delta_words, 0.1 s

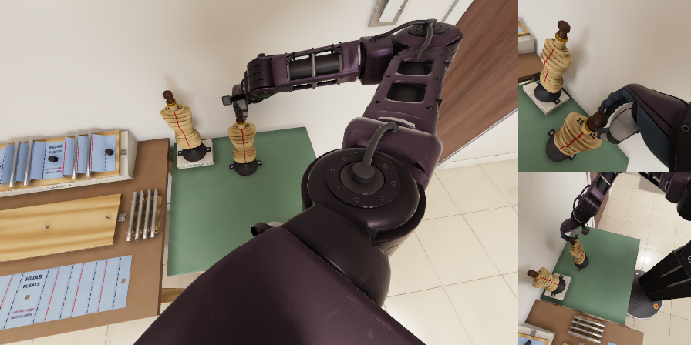R -55 447 451, -9 99 -3, -37 0 93, 20, tips 7 22 104, 20 56 105, 5 53 104, -9 36 47, -18 35 43. Base. Head -49 61. Camera 739, 0 87 49, 100 0 0

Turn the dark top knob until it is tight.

R left 2 near 1 ccw 5 open 9t503495500i500506500m500507501r500500502l501499501 B500500500 E501500
